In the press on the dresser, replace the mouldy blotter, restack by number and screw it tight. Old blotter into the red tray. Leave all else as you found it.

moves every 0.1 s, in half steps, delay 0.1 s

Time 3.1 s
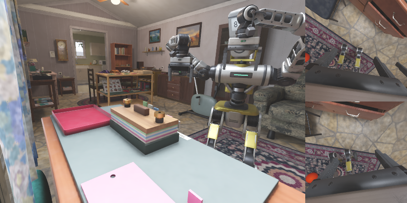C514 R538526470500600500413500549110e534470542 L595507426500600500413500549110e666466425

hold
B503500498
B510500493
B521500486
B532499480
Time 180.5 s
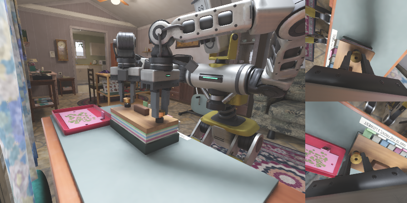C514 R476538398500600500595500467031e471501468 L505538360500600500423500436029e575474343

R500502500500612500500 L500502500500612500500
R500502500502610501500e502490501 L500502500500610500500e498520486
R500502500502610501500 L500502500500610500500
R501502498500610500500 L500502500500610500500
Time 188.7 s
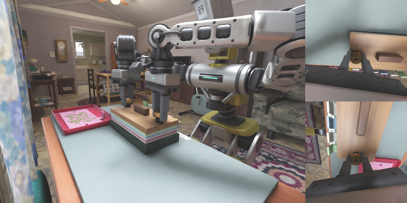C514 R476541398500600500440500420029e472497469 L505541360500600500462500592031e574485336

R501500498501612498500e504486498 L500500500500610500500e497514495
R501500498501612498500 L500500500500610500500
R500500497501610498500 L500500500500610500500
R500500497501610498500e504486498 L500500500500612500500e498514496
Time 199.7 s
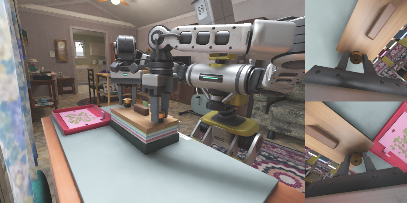C514 R476541398500600500400500496039e473494469 L505541360500600500548500588039e573490334

R500500500500390500500 L500500500500390500500
R500500500500390500500e497512500 L500498500500390500500
R500500500500388500500 L502500501500390500500e504482508
R500500500500388500500 L500500500500388500500
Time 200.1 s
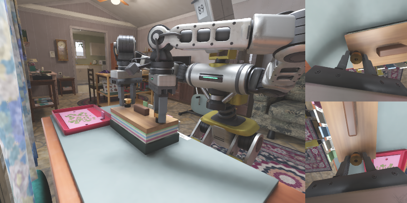C514 R476541398500600500436500423039e472497469 L505541360500600500467500594039e573487335

R500500500500390500500e498508499 L499500502502388501500e504480508
R500500500500390500500 L500500500502390501500
R500500500500388500500 L500500500500390500500
R500500500498388499500e498508499 L500500500500390500500e501478511
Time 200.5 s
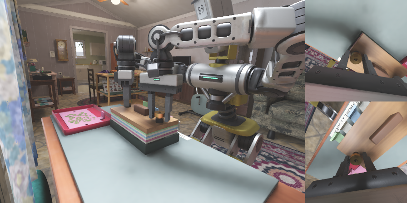C514 R476541398500600500514500401039e471499469 L505541360500600500408500539039e574483337

R500500500500390500500 L500500500500390500500
R500500500500390500500 L502500501500390500500e503476515
R501500498500390500500 L500500500500388500500
R500500500500398500500e500504497 L500500500500396500500
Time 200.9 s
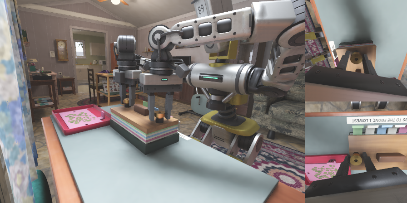C514 R476541398500600500583500444039e471501468 L505541360500600500409500458039e574478340

R500500500500436500500 L500500500500436500500
R500500500500476500500 L500500500500478500500
hold
hold
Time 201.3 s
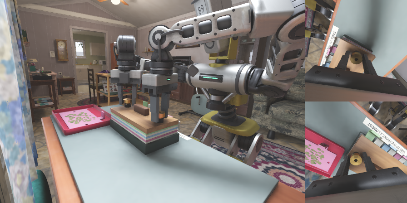C514 R476541398500600500600500490039e471502468 L505541360500600500441500420039e575475342

R500500500500502500461 L500500500500500500461
hold
R500500500 L500500500
hold
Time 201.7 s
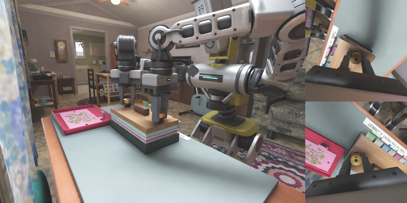C514 R476541398500600500599500490029e471502468 L505541360500600500441500419031e575475342

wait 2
R500500500500546500500 L500500500500548500500
R500500500500592500500e500492503 L500500500500594500500e500518487
R500500500500608500500 L500500500500610500500
R500500500500610500500 L500500500500610500500e498520486
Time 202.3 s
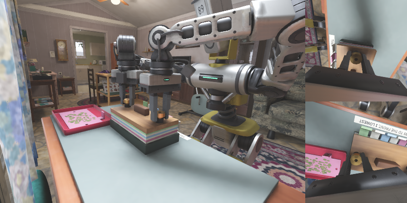C514 R476541398500600500586500449029e471501468 L505541360500600500412500453031e574477340

R500500500500612500500 L500500500500610500500
R500500500500612500500e502490504 L500500500500610500500
R501500498500610500500 L500500500500610500500e498520490
R501500498500610500500 L500500500500610500500
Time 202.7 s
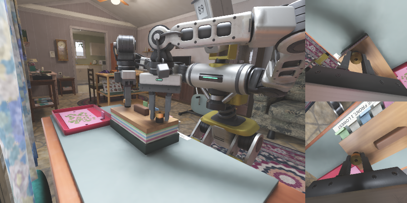C514 R476541398500600500519500402029e471500469 L505541360500600500406500534031e574482337

R501500498500610500500e502488501 L500500500500612500500e498516493
R501500498500606500500 L500500500500606500500
R501500498500580500500 L500500500500580500500
R501500498500552500500 L500500500500552500500
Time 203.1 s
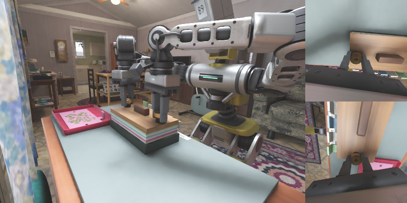C514 R476541398500600500444500417029e472497469 L505541360500600500458500591031e573486336

R501500498500540500500 L500500500500540500500
R501500498500536500500 L500500500500536500500
R501500498500536500500e503490500 L500500500500536500500e500500500
R500500497500542500500 L500500500500542500500
